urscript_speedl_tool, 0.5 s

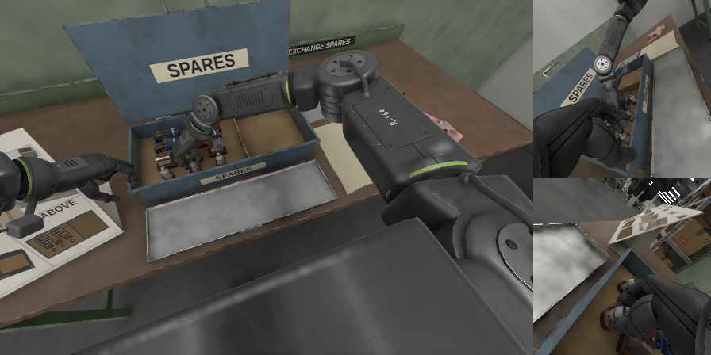R -218 488 349, -1 100 1, -94 -1 -33, 10, tips 12 28 105, 20 50 105, 5 51 105, -8 36 47, -18 35 43. L -291 360 196, 4 100 7, -53 8 -84, 30, tips 12 -17 104, 19 -61 105, 5 -60 105, -8 -33 55, -18 -33 50. Base. Head -20 58. Camera 542, 0 85 53, 100 0 0

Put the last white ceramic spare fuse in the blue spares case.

speedl(in_tool([-0.002, 0.000, 0.003, 0.00, 0.00, 0.00]), a=5) # right
rq_move(255) # right
set_thumb([0.000, -0.007, 0.002]) # right
set_index([0.001, 0.003, 0.000]) # right
set_middle([0.000, 0.004, 0.001]) # right
set_ring([0.000, 0.000, 0.000]) # right
set_little([0.000, 0.000, 0.000]) # right
speedl(in_tool([0.000, 0.000, 0.000, 0.00, 0.00, 0.00]), a=5) # left
rq_move(159) # left
set_thumb([0.000, 0.000, 0.000]) # left
set_index([0.000, 0.000, 0.000]) # left
set_middle([0.000, 0.000, 0.000]) # left
set_ring([0.000, 0.000, 0.000]) # left
set_little([0.000, 0.000, 0.000]) # left
set_base([0.000, 0.000, 0.000])
set_head([0.00, 0.00])
